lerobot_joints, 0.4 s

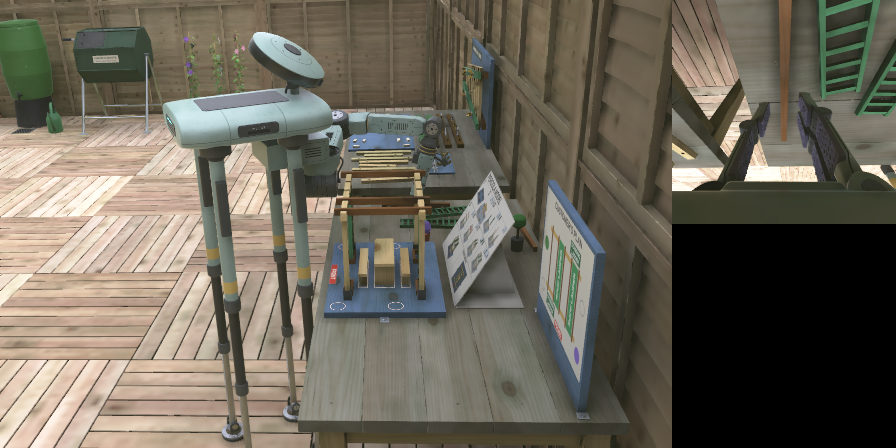R joints -65 105 87 106 72 103 -13, 647 121 73, -21 11 -97, -46 -89 0, 36. Torso joints 615. Base. Camera -463 -2012 962, 32 86 -39, 93 -36 -4
{"j1.pos": -65.4, "j2.pos": 104.9, "j3.pos": 86.7, "j4.pos": 105.5, "j5.pos": 71.7, "j6.pos": 102.7, "j7.pos": -13.2, "grip.pos": 30, "t1.pos": 615.3, "forward.pos": 0.0, "left.pos": 0.0, "turn_left.pos": 0.0}

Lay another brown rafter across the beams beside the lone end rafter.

{"j1.pos": -65.4, "j2.pos": 104.6, "j3.pos": 87.1, "j4.pos": 105.7, "j5.pos": 72.2, "j6.pos": 102.3, "j7.pos": -13.4, "grip.pos": 30, "t1.pos": 615.2, "forward.pos": -0.2, "left.pos": -0.1, "turn_left.pos": 0.0}
